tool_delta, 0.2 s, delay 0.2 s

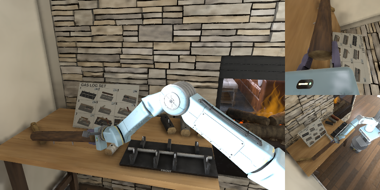R -260 472 815, -82 23 53, -9 -96 27, 47. Base. Camera 615, -1 33 94, 100 2 0

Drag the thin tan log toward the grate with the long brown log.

R491504498499500499490 B500500500
